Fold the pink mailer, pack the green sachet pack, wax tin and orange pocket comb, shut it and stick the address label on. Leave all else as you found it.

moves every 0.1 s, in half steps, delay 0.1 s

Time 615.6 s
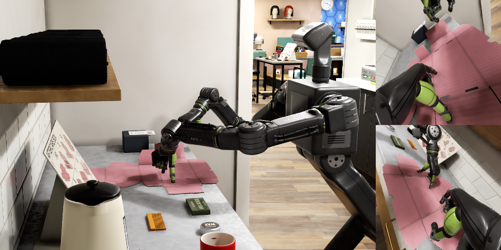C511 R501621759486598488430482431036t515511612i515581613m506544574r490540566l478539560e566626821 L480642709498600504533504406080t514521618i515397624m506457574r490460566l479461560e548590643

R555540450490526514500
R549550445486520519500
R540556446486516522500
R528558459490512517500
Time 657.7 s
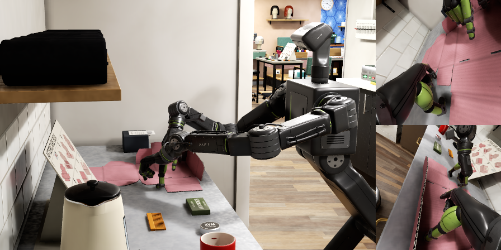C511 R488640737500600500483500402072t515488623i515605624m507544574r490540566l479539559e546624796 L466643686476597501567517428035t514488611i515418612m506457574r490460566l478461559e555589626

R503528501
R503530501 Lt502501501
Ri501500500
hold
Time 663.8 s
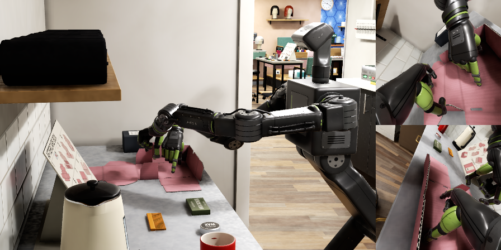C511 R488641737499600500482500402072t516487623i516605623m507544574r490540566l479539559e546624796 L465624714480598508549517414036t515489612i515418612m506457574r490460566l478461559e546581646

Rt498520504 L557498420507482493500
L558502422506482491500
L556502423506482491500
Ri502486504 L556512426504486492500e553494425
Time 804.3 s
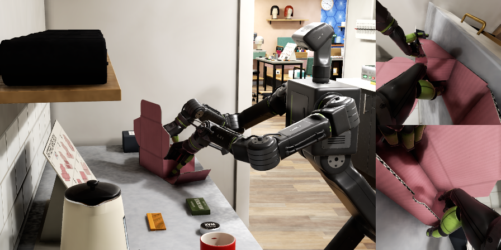C511 R475634762481591537412501453058t515497624i518596626m506543574r490540565l479539559e548615812 L485638711444581482530500405000t515457624i521445626m504447624r488449621l473449609e555599632

R498500501500500500500m500501501r499500503 L498500501500500500500
Ri495504498
Ri495502499
Ri495500499
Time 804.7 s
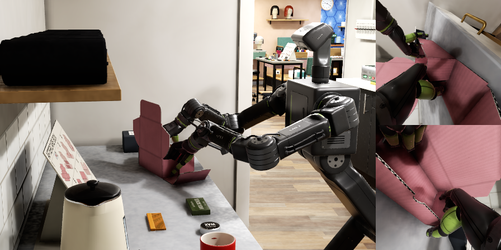C511 R474633762481591537412500452060t515497624i517600625m506544575r490540567l479539560e548615812 L484638712444581482529500404000t516457624i521445626m504447624r488449620l473450609e555599632

Rm500500499
Ri494499500r501500500
R503510501501502497500i494498500 Lt502472486i498520491m501509495l501500500
R504526502502504496500i494497500r500500499 L503502498t501478490i498517493m501507496r501505498l500499500
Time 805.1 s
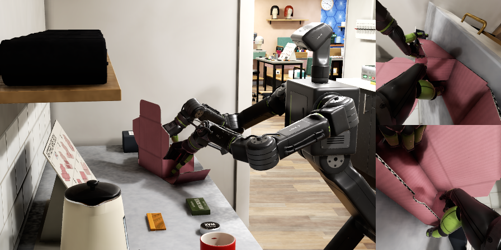C511 R474633762481591536412501452060t515497624i516601625m506544574r490540568l479539560e548615812 L485638712444581482530500404000t516457624i521445626m504447624r488449620l473449609e555599632

R505540504503506493500i495497500 L503504498t500482492i498514494m501506496r501504498
R505544504i495496500 Lt500484494i500512495m500506497
R505544507i495496500 L501506497t501486495i501510496m500506497r500504498l501500500
Lt501486495i501509497m500505497r500504498
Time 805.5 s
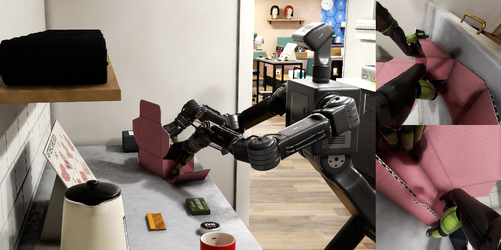C511 R474634761480591536412499453060t515497624i515599625m506544574r491540566l479539560e548616812 L485638711444581482529500404000t515459624i520446626m504446624r489448621l473448609e555599631

R506544508i495496500 L498504501499498498500t501486495m501505498
Lt501487495i499508497m501504498
Ri495495500r499499500 Lt501487496
Lt501488496i499507497r500504498
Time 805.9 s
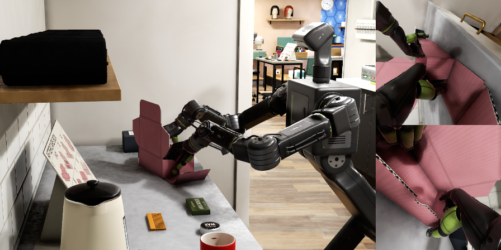C511 R474634761479591536412499453060t515497624i515599625m506544574r491540566l479539560e548616812 L485638711444581482530499405000t515459624i521446626m504446624r488447621l473447609e555599632

R506538508t500492499i494503499r498499500 Lt502481493i500510496m500506497r501505498l500501500
R507524507t500491499i494505498 Lt504469485i500517493m501509495r501506497
R507516507i494506497 Lt505465481i499519491m501510494r501507497
R508514502502508492500i494506497 L497506495502502499500i497521490m501511494l500502499
R513516498501512494500 L496506491500504500500i495521489l501502499
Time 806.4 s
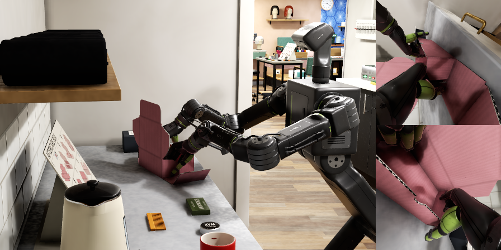C511 R474634761482591537412501453069t515488623i515601625m506544574r490541567l479539560e548615812 L485638711444581482530499405000t516458624i525446626m505447624r488448621l473448609e555599632

R518516495502516496500i494503498r499499498 L492504484500506500500i497521490
R522516490502518496500i495500499 L485504479500506500500
R524518486501520494500i495498500 L484504477500506500500
R526518485501522494500i495497500r500498497 L486504476500506500500
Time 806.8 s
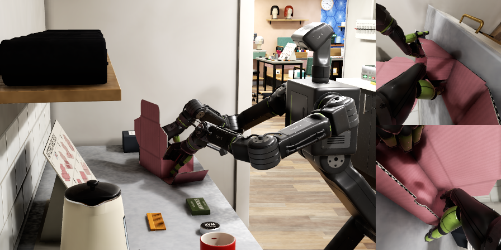C511 R477634760486591538408502462071t515488623i515604623m506544574r490541567l479539560e546616809 L483638710443581485525500403000t515457624i521445626m505446624r488448621l473448609e556598630

R528518481502522496500i496495501 L486504476500508500500
R526518482502520496500i497494501 L484504477500508500500
R524518486501518494500i497493501 L485502479500504500500
R521518488501514494500i498493502 L488502482500502500500
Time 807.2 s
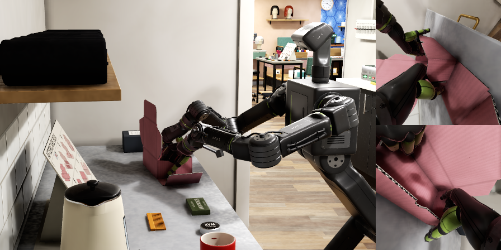C511 R481634757491591540403501476071t515488623i513603624m506544574r490540566l479539560e545618803 L481638707442581489518500402000t515457624i521446626m505446624r488447621l473448609e556596628

R516518492501510494500i498492502 L490502485500502500500
R513510494498506494500i499492502r499500498 L492502488
R511492495493498490500i499493501 L496502491500500500500
R508470494488492489500i500496501
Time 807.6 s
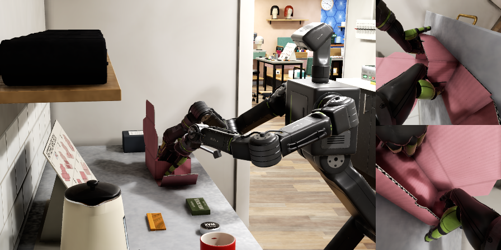C511 R483634754494592540402502483068t515488623i513597626m506544574r490540566l479539560e544619800 L479638705442581491515499401000t515457624i521446626m505446624r488447621l473448609e556595628

R504444492487492492500i502507499
R507436488487490492500i502511498r500501501
R504442485486482493500i502510498
R500456483487476495500 Lt505467481r501507497l499500500
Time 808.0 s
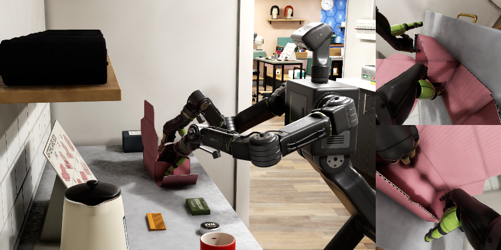C511 R485624753499595531403507476070t515488623i514601625m506544574r489540565l478539560e541616800 L479638704442581491515499401000t515457624i521445626m505447624r488448621l474449609e556595627

R498474482488472493500r501500501
R496486481488468493500
R496492483488466496500 Lt505467482l501501500
R494494485488466496500
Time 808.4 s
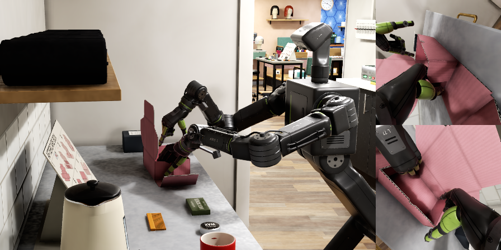C511 R484618748498598522411508455071t515488623i515604624m506544574r490540566l478539560e540613800 L479638704442581491515499401000t516457624i521445626m505447624r488449621l473449609e556595627

R494496485489468495500
R495496482489468495500
R496496483488466496500
R496496483488466496500
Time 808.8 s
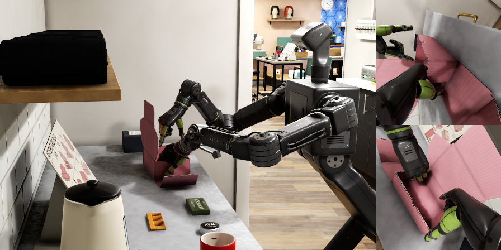C511 R482618745498599512426507433071t515488623i515604624m506544574r490540566l479539560e540613800 L479638704442581491515499401000t516457624i521445626m505447624r488449621l473449609e556595627

R495496486489466495500
R495498486492466496500
R497500488493466497500
R498500489496466498500
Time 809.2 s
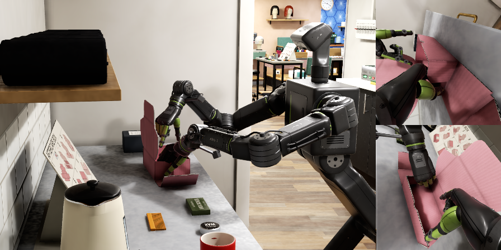C511 R481617741499600504446503416071t515488623i515604624m506544574r490540566l479539560e539612799 L479638704442581491515499401000t516457624i521445626m505447624r488449621l473449609e556595627

R499500491496466498500
R500502493497464499500
R499502496500464500500
R499502496500466500500
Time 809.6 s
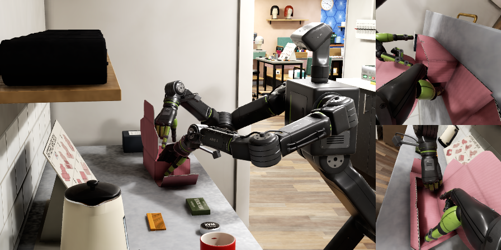C511 R480618740500600501471501404071t515488623i515604624m506544574r490540566l479539560e537610797 L479638704442581491515499401000t516457624i521445626m505447624r488449621l473449609e556595627

R499502496500466500500
R499502496500464500500
R501504497500464500500
R502502496500470500500
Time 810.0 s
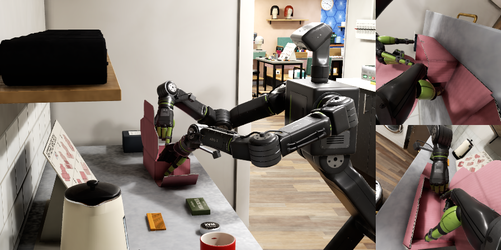C511 R480619739500600500498500400071t515488623i515604624m506544574r490540566l479539560e534606793 L479638704442581491515499401000t516457624i521445626m505447624r488449621l473449609e556595627

R503500498500484500500
R502498499
hold
hold
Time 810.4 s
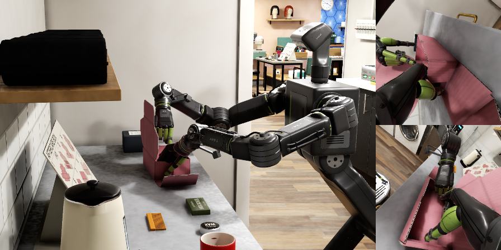C511 R479619739500600500512500401071t515488623i515604624m506544574r490540566l479539560e533604791 L479638704442581491515499401000t516457624i521445626m505447624r488449621l473449609e556595627

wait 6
Lt506466481i499521490
hold
hold
hold
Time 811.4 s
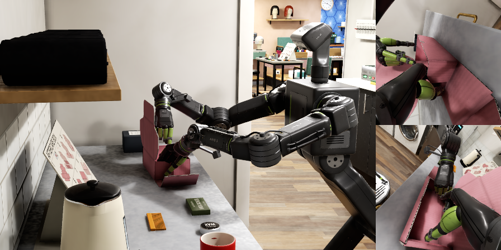C511 R479620739500600500512500401071t515488623i515604624m506544574r490540566l479539560e533604791 L479638704442581491515499401000t516457624i519445626m505447624r489449621l474449609e556595627

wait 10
L502498499
hold
hold
hold
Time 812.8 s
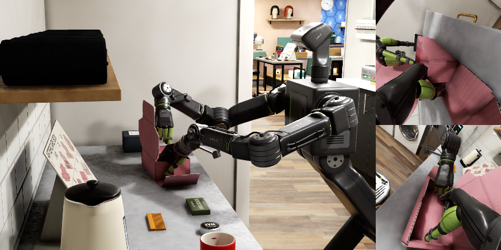C511 R479620739500600500512500401071t515488623i515604624m506544574r490540566l479539560e533604791 L479638704442581490515499401000t516457624i519445626m505447624r489450620l474449609e556595627

R503504501 Lt505468483i500520491m500509495l499501500
R498538501503492501500 Lt502484494i500510497m500504498r500502499l499500500
R494574502503484501500 Lt499500500i499500500m500499500r500499500l500499500
R493584500500484500500 Lt499502500i498498500m500498500r500498500l500497500
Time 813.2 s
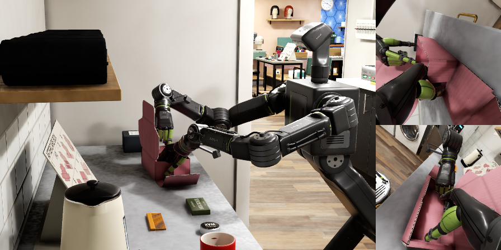C511 R479623739500600501514501401071t515488623i515604624m506544574r490540566l479539560e533605791 L479638704442581490515499401000t517458624i522444626m505447624r489450620l473450609e556595627

R494574499500488500500 Lt500504500i499496500m500496500r500496500l500495500
R498554501500492500500 Lt500513499i499489499m500488500r500487500l500485500
R501536502 Lt500525499i500483499m500480501r500477501l500477501
R503528501 Lt499520500i501484499m500485501l500480501
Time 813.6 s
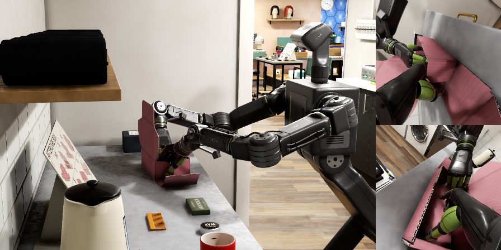C511 R477639739501600501524500403071t515488623i515604624m506544574r490540566l479539560e534609789 L479638704442581490515499401009t516463624i519439626m505441624r488444621l473443609e556595627

R503532501 L504492499m499490501r499488501l500487500
R503532501i500502499 L508468502i501497500r499495500
L512440504
R501532502i501503499 L516426501502496499500
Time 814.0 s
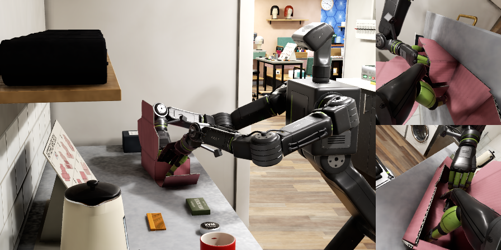C511 R478641739499600499524499403072t515487623i514604624m506544574r490540566l479539560e535610789 L480635704442581491515499401045t515483624i520423625m504424625r488424622l473421610e556594627

L519424499504492495500
Ri501504499 L519440492507484488500
Rt499502501 L519460485510476483500
Ri501504499 L515476480512472482500
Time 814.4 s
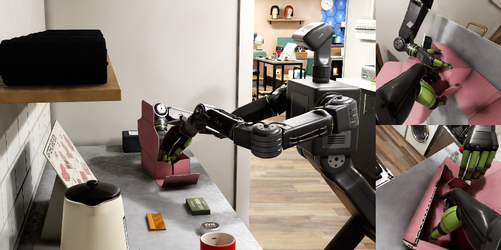C511 R477641739499600499524499403073t515487623i515604624m506544574r490540566l479539560e534610788 L484620704446583489522502402045t515484624i521423626m504423626r487423622l473421610e556587624

Rt499502501 L511484478512470482500
L510488479512470482500
Ri501504499 L510490479512472482500
Rt499503501 L510490479512472482500
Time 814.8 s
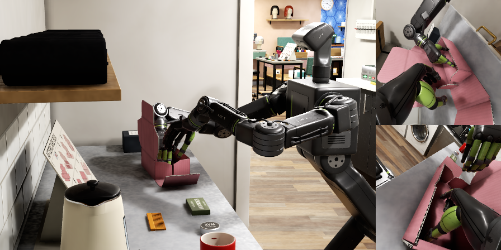C511 R477641739499600499524500403073t515487623i515605624m506544574r490540566l479539560e534610789 L488616699460591487544506410045t515484624i521423626m504423626r487423622l473421610e557586622

L511490478512470482500e507490488
L511490478512470482500e507490488
L511492478512472482500e508494487
L510492476513472484500e510498486
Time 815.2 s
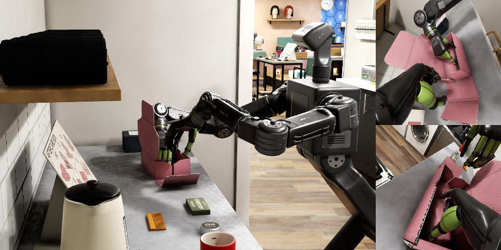C511 R477641739499600499524500403073t515487623i515606623m506544574r490540566l479539560e534610788 L492614694477597489566507425045t515484624i521423626m504423626r487423622l473421610e559584619

L508492476513470484500e510496486
L509494477511468485500
L508494476513468487500
Rt499503501 L505496475514470488500
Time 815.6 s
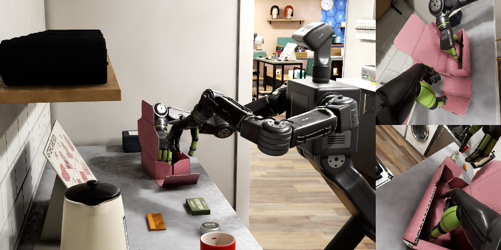C511 R477641739499600499524500403073t515487623i515606623m506544574r490540566l479539560e534610788 L495612689490599496582505443045t515484624i521423626m504423626r487423622l473421610e562583616

L505496475512470489500
L505496475510468490500
Ri501502500 L505498475512466492500
L504500473513466494500
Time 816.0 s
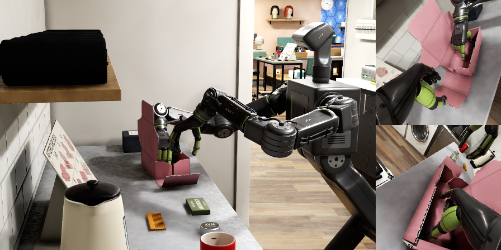C511 R477641739499600500524500403073t515487623i515606623m506544574r490540566l479539560e534610789 L497612683498600504594503465045t515484624i521423626m504423626r487423622l473421610e564584613

L501500473511466495500
Rt499504501i501501499 L500500476509466496500
L500500476511466498500
L499502474511466498500
